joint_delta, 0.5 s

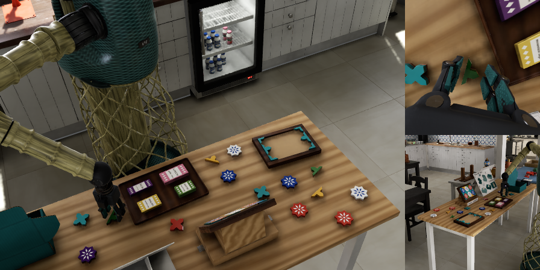R joints 129 75 9 118 -103 -48 -73, 489 -517 813, 0 0 -100, 91 41 0, 50. Torso joints 764. Base. Camera 1426 -950 2134, -50 51 -70, 75 66 -6

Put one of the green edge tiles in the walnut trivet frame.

R482497511496495508505500 B500500500
